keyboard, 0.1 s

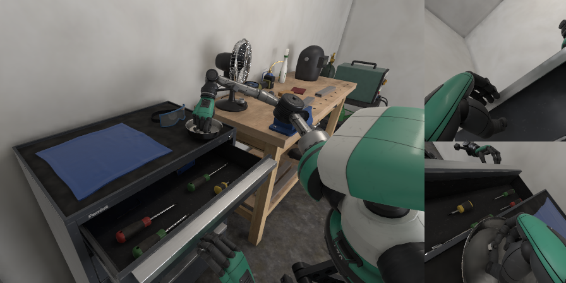R -4 424 799, 0 100 0, -23 0 -97, 4, tips 18 33 106, 19 60 108, 7 44 67, -10 40 60, -21 40 54. L 13 505 354, -75 17 64, 12 99 -11, 36, tips 15 -22 125, 21 -72 125, 4 -72 126, -13 -73 122, -27 -75 109. Camera 1398, 2 50 87, 100 -4 0

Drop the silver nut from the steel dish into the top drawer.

R> r6 x4 middle 0 0 -1 L> x1
